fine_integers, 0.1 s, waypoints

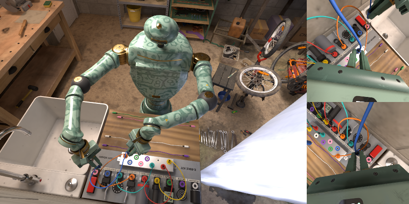R 689 -222 192, 29 39 -88, 81 -59 0, 11. L 614 -78 215, 34 -45 -83, -81 -59 -1, 11. Base. Camera 823 40 997, -55 -5 -83, -13 99 3
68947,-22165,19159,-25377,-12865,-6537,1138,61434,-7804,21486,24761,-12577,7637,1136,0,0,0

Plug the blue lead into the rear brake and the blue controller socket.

69360,-21334,12916,-24394,-12805,-7858,35,61672,-8426,13842,24944,-12610,7493,34,-37,-13,5
